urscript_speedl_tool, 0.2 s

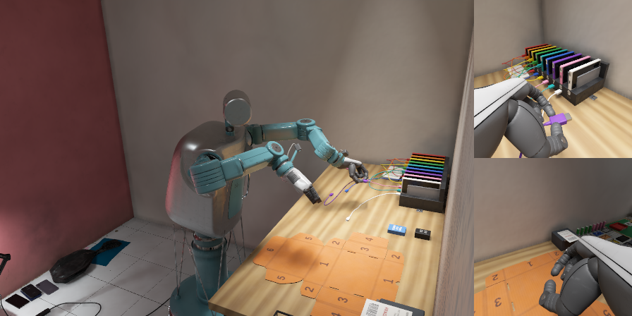R 245 586 1175, 61 79 11, 18 0 -98, 3, tips 18 34 106, 18 60 108, 6 44 74. L 513 684 1519, 43 79 -45, -72 0 -69, 4, tips 18 -32 106, 19 -60 108, 7 -44 68. Base. Camera 804, -2 34 94, 100 5 0

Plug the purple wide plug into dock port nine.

speedl(in_tool([0.000, 0.000, 0.000, 0.00, 0.00, 0.00]), a=5) # right
rq_move(246) # right
set_thumb([0.000, 0.000, 0.000]) # right
set_index([0.000, 0.000, 0.000]) # right
set_middle([0.000, 0.000, 0.000]) # right
speedl(in_tool([-0.021, -0.207, 0.124, 0.39, -0.01, -0.51]), a=5) # left
rq_move(249) # left
set_thumb([0.000, 0.000, 0.000]) # left
set_index([0.000, 0.000, 0.000]) # left
set_middle([0.000, 0.000, 0.000]) # left
set_base([0.000, 0.000, 0.00])
